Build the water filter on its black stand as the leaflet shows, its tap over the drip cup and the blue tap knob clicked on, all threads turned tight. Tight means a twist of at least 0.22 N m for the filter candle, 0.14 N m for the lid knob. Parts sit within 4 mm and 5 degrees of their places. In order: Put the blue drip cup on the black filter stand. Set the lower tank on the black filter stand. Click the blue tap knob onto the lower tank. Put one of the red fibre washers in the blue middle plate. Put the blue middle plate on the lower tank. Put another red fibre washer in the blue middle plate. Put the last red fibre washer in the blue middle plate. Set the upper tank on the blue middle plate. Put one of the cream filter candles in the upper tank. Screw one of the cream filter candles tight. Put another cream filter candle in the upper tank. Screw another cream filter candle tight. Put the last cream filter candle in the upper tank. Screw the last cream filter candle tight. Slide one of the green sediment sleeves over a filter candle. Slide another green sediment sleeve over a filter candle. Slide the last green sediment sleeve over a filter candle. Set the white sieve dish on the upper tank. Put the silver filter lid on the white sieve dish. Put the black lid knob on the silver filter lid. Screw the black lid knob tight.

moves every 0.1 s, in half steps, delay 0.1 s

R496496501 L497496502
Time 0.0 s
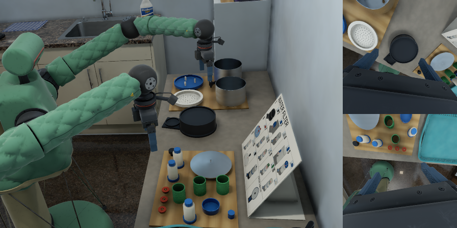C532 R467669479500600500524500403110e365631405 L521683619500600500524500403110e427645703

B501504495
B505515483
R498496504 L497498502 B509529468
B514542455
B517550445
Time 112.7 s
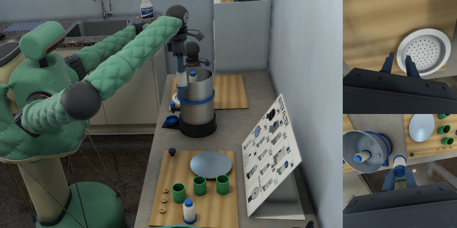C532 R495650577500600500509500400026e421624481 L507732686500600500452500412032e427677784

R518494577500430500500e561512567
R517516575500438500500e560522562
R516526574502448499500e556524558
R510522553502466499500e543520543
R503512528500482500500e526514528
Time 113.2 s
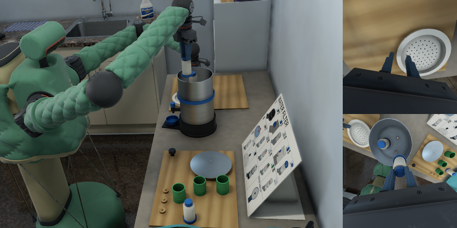C532 R500651596500600500559500419026e432626493 L507732686500600500452500412032e428677784

R499502508
hold
hold
hold
hold
hold
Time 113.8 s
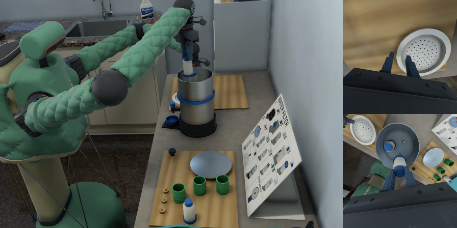C532 R501653600500600500565500424026e435627496 L507732686500600500452500412032e427677784

R496498495
R497498492
hold
hold
R497496500
hold
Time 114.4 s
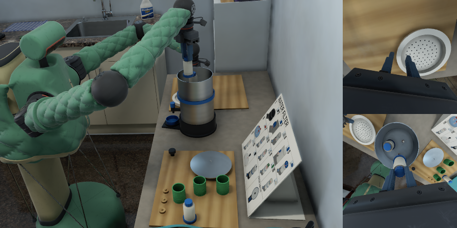C532 R501653599500600500565500424026e434627496 L507732686500600500452500412032e428677784

R496506498502496499500
R496526498502490499500
R498544497500486500500
R499552498500482500500
R499556498500484500500e518536497
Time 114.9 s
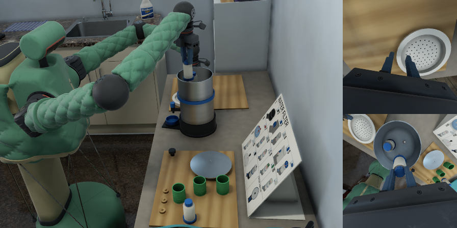C532 R501660599500600500571500430026e436633493 L507732686500600500452500412032e428677784

R498554497500492500500e515532496
R496548498e513528498
R496538498e513526500
R496528498e511522502
R499520498e511516504
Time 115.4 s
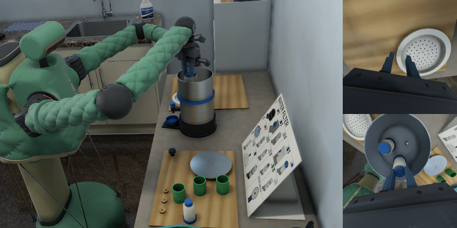C532 R501673599500600500575500434026e437638491 L507732686500600500452500412032e427677784

R499518498
R499516498
R498514497
hold
hold
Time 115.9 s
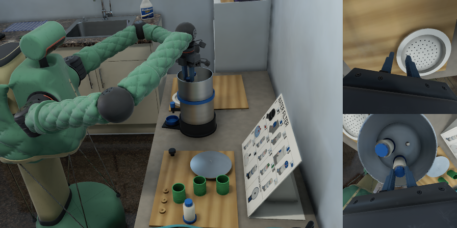C532 R501679600500600500575500434026e438640491 L507732686500600500452500412032e427677784

hold
R498502497501546502500
R498502497501592502500e496482508
R498502497503612500500
R498502497500614500500e490470510
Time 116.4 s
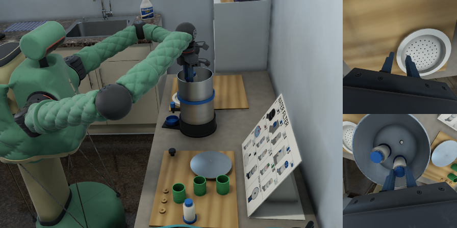C532 R501679600500600500540500408026e437637491 L507732686500600500452500412032e428677784

R496504498500614500500
R496502498500614500500e491468514
R496504498500616500500
R496504498500612500500e490468517
R496504498500614500500
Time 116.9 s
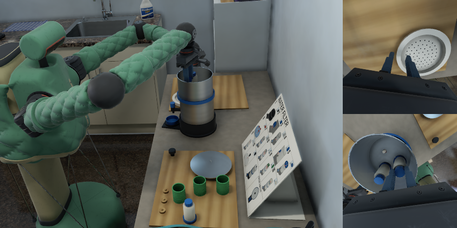C532 R501679600500600500440500420026e432627492 L507732686500600500452500412032e428677784

R496504498500616500500e490464523
R499504498500616500500
R497504500500618500500e489460528
R499504498500618500500
R499504498500618500500e487456535
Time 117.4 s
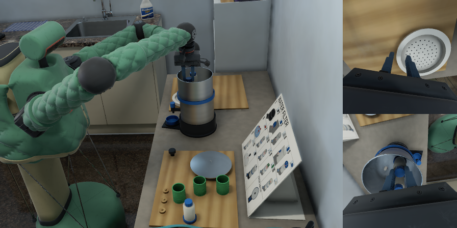C532 R501679600500600500403500525026e425613497 L507732686500600500452500412032e428677784

R499504498498620501500
R499504498498620501500e485454544
R499504498498620501500
R499504498499620498500e483454550
R499504498499620498500
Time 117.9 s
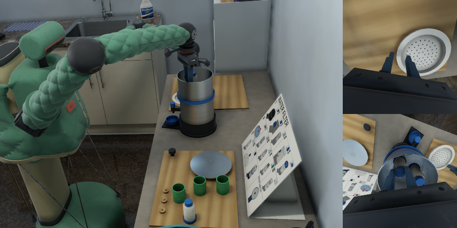C532 R501679600499600500470500595026e419602504 L507732686500600500452500412032e428677784

R499504498497618500500e480452560
R500504497498620501500
R499504498498618501500e480452573
R500504497498620501500
R500504497497620500500
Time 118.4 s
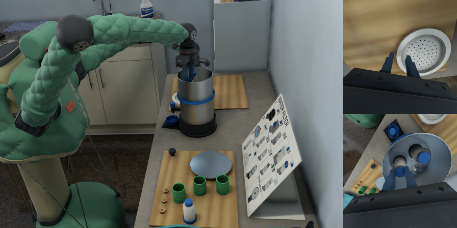C532 R501679600499600501571500570026e410587518 L507732686500600500452500412032e428677784

R500504497497604500500
R498504497498570501500
R498502497498546501500e499488546
R498502497498538501500
R498502497498538501500
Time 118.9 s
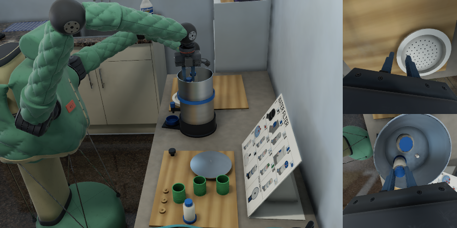C532 R501679600500600501600500503026e402577533 L507732686500600500452500412032e428677784

R498500497500538500500e510500530
R498500497500534500500e515506519
R498500497498522501500
hold
R498500497500502500500
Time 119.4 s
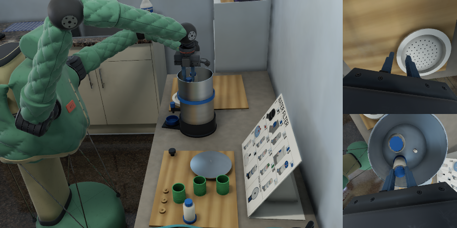C532 R501679600500600500598500480026e400575537 L507732686500600500452500412032e428677784

hold
hold
R498496497
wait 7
R496496498500500500510
R498498497500500500509e523514500
R499500498498494501500e532524483
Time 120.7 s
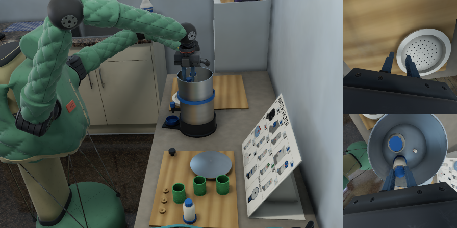C532 R501679599500600500598500479036e400575536 L507732686500600500452500412032e428677784

R499496498500464500500e543538455
R498492497500430500500
R498492497500410500500
R497494500500394500500
R497496500500386500500
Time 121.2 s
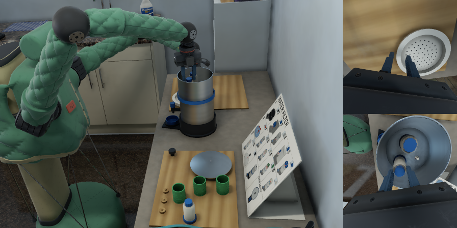C532 R501678600500600500590501543035e408585520 L507732686500600500452500412032e428677784

R498498497500382500500
R498498497502380499500e551562451
R497498500502380499500
R497498500500380500500
R498498497500380500500e547566469
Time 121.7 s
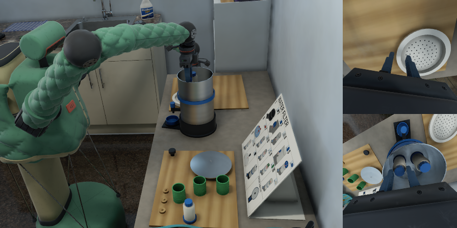C532 R501678600500600500513500599035e416597508 L507732686500600500452500412032e428677784

R499498498500382500500
R496498498500384500500e541558479
R496498498500382500500
R496498498500382500500e538558484
R497500500501380502500
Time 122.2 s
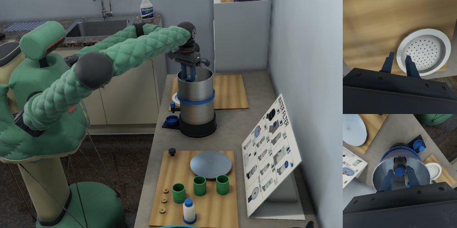C532 R501678599501600500416501555035e425612498 L507732686500600500452500412032e428677784

R499502498501384502500e536556491
R499502498500384500500
R496500498500386500500e531550494
R496498498500400500500
R496498498500440500500
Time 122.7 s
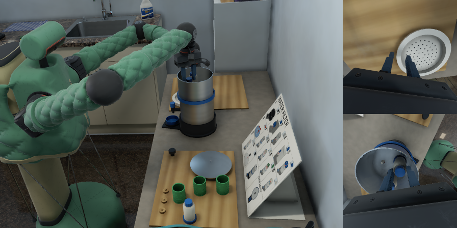C532 R501679600500600500416500445035e432627493 L507732686500600500452500412032e428677784

R498498497500480500482
hold
hold
hold
R497498500500510500500
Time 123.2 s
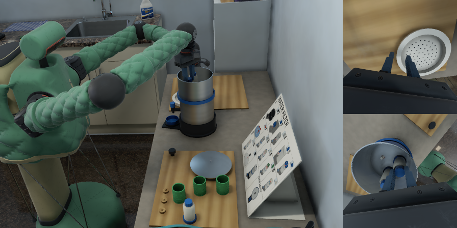C532 R501679599500600500422500438026e433628493 L507732686500600500452500412032e427677784

R497502500500552500500e501486514
R497506500502592499500
R499506498500610500500e490468520
R499506498500616500500
R497508500500620500500e489462526
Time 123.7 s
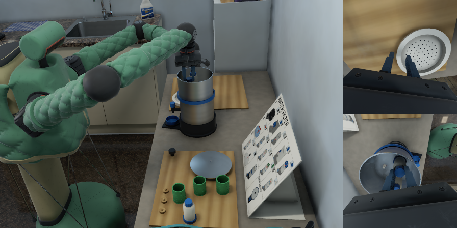C532 R501679599500600501401500512026e428619495 L507732686500600500452500412032e428677784

R499508498500620500500e487458530
R499508498500618500500e487458532
R499508498498618501500e487460535
R499508498498620501500e487458540
R499508498498620501500e485456544
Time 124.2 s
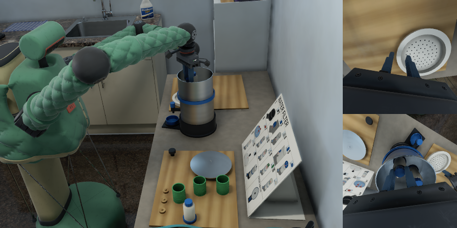C532 R501679600500600500457500590026e423608500 L507732686500600500452500412032e428677784

R499506498500618500500e483454548
R499506498498620501500
R499506498497618500500
R499506498497616500500e480452563
R499506498500618500500
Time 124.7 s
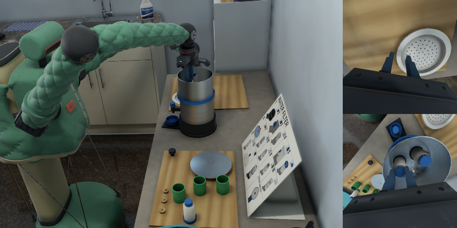C532 R501679600500600500568500573026e413591513 L507732686500600500452500412032e428677784

R499506498500620500500
R499506498498618501500e479456581
R499506498498620501500
R497504500498618501500
R498502497498610501500e487474575
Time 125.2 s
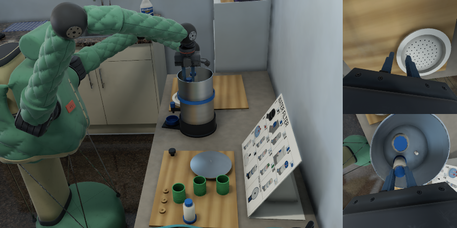C532 R501679600500600501596500471026e403578532 L507732686500600500452500412032e428677784

R498500497497570500500e501492542
R498500497499528498500
hold
hold
R496496498500500500500
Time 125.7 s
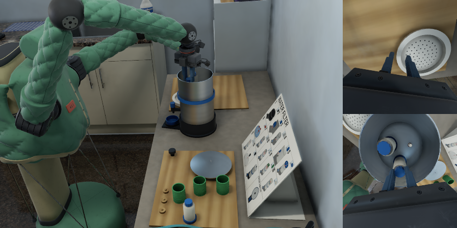C532 R501679600500600500582500443026e401576536 L507732686500600500452500412032e428677784

hold
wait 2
R498498497500500500510e523514497
R499500498499494498509e531524479
R499496498500464497500e542538453
R499494498500430500500
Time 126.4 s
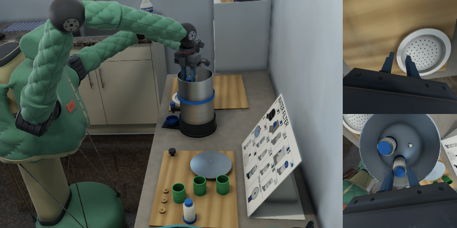C532 R501679600500600499585500447036e402577534 L507732686501600500452500412032e428677784

R499492496500410500500
R496494498500396500500
R496496498500386500500
R497498500500382500500
R499498498500380500500e552566453
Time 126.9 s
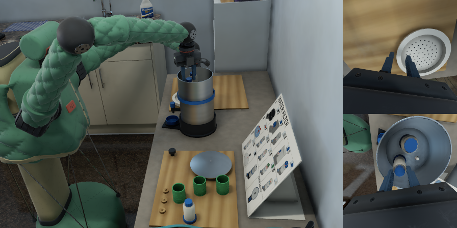C532 R501678600500600500588500548035e413592512 L507732686500600500452500412032e428677784

R499498498501382502500
R497498500501382502500e547562467
R496498498502382499500
R496496498502380499500
R498498497500382500500e543560480
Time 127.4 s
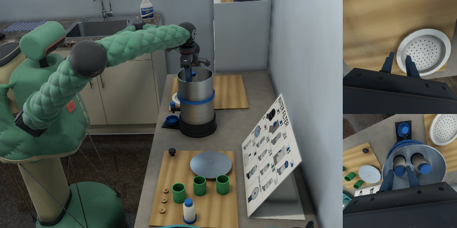C532 R501678600500600500496500600035e422607500 L507732686500600500452500412032e428677784

R499498498500382500500
R497498500500382500500e538556487
R496498498500384500500
R496498498500386500500e534552492
R498498497500388500500
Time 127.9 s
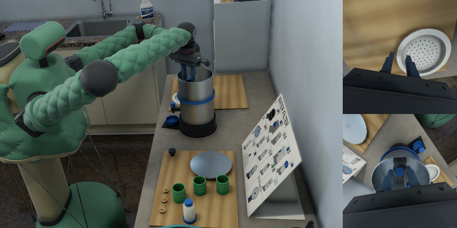C532 R501678600500600500415500552035e428618496 L507732686500600500452500412032e428677784

R497500500500386500500e532550496
R499504498500384500500
R499502498500386500500e529548498
R498500497500392500500
R496496498500428500500
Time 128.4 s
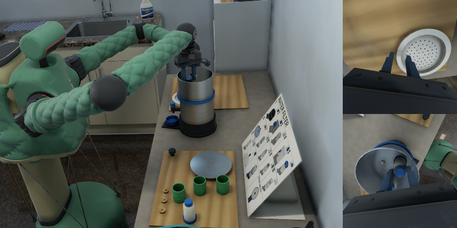C532 R501679600500600500413500451035e434629492 L507732686500600500452500412032e428677784

R496498498500474500482
hold
hold
hold
R499498498500506500500
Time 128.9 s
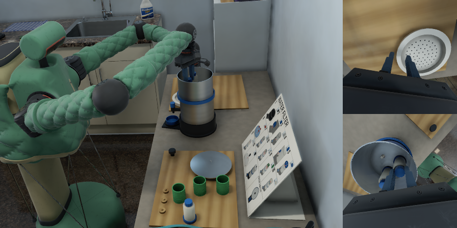C532 R501679599500600500425500433026e435633492 L507732686500600500452500412032e427677784

R499502498500542500500e502492513
R499506498500584500500
R499508498500608500500e494472515
R499508498500614500500e490466517
R499508498500618500500e490466520
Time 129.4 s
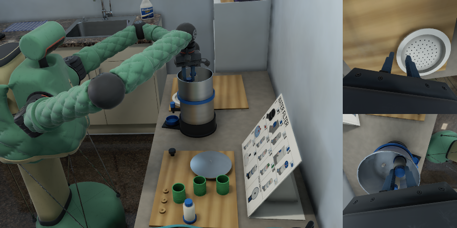C532 R501679599500600500400500499026e432625493 L507732686501600500452500412032e428677784

R499508498500620500500e491468522
R499508498500620500500e490464523
R499508498500618500500e489462528
R499508498498618501500e489460531
R499508498498622501500e487458532
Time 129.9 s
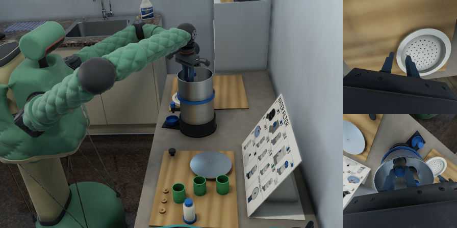C532 R501679600500600501454499589026e425613498 L507732686500600500452500412032e428677784

R499508498500622500500e487458535
R499508498500620500500e485456539
R500508497498620501500e484454545
R500508497497620500500e483454550
R499508498497618500500e483454553
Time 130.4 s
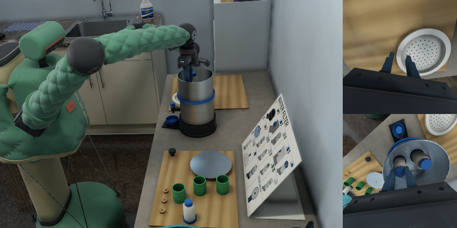C532 R501679600500600501550499586026e419602504 L507732686500600500452500412032e428677784

R500508497498618501500e480452560
R500508497500618500500
R499506498497620500500
R498506497497620500500
R498502497500618500500
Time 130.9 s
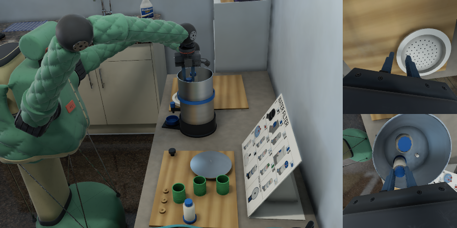C532 R501679600500600500600500494026e410587518 L507732686500600500452500412032e428677784

R498502497500584500500
R498502497497536500500
hold
R498502497500502500500
R496498498
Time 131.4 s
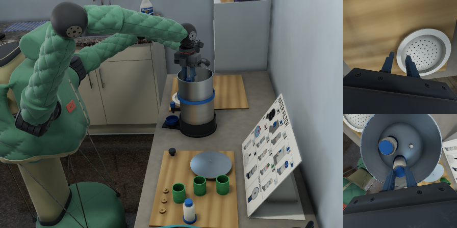C532 R501679600500600500585500448026e404580528 L507732686500600500452500412032e428677784

hold
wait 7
R498498497500500500510
R498500497500492500509
R498496497500452500500
R499492498500410500500
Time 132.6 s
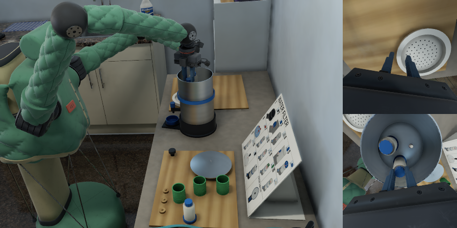C532 R501679600500600500589500454035e406582525 L507732686500600500452500412032e428677784

R499492496502390499500
R499496496502384499500
R498498497500384500500e552562453
R497498500500386500500
R496496501500386500500
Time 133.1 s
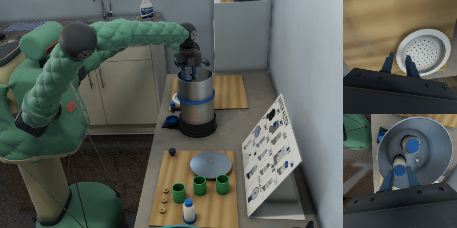C532 R501679599500600500590500543035e414593511 L507732686500600500452501412032e428677784

R497498500500384500500e546562468
R499498498500384500500
R498498497500384500500e542560476
R498498497500384500500
R496498498500384500500e538558484
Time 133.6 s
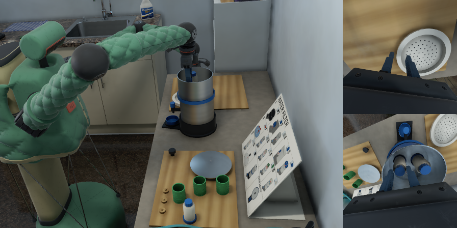C532 R501679599500600500505500600035e422607501 L507732686500600500452500412032e428677784

R497498500501384502500
R497498500501386502500e534552489
R498498497500386500500
R496496498502384499500e531550491
R499498498500384500500
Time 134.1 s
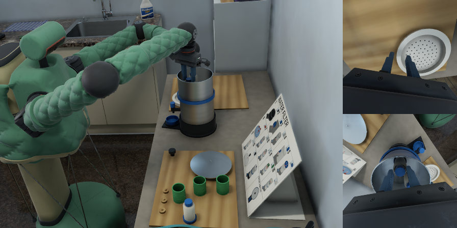C532 R501679600499600499414500551035e429620495 L507732686500600500452500412032e428677784

R499498498500386500500e532550499
R497502500500384500500
R498502497500384500500e529550498
R498502497500388500500
R496500498500394500500e524542502
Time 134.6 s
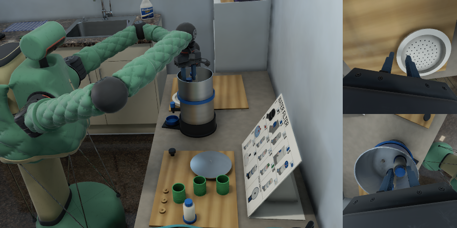C532 R501679599500600499421500439035e436634491 L507732686500600500452500412032e428677784

R496500498500434500500
R497500500500476500482
hold
hold
hold
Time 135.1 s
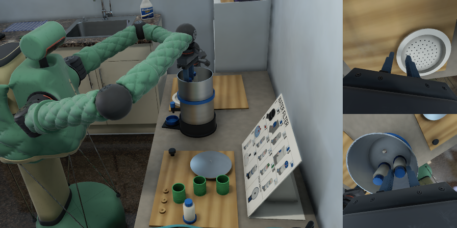C532 R501680600500600499451500413026e437637491 L507732686500600500452500412032e427677784

hold
hold
R498498497500508500500
R498500497500548500500e503492510
R499502498500590500500
R499504498500608500500e494472515
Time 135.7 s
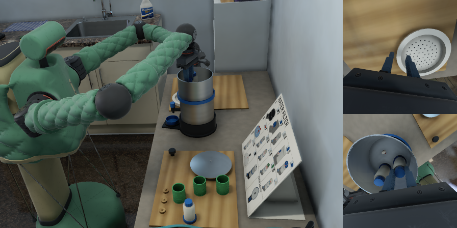C532 R501680600500600500432500427026e436634491 L507732686500600500452500412032e428677784

R499504498500610500500
R499504498500614500500e492470516
R499504498500614500500
R499504498500614500500e490466520
R499504498500618500500
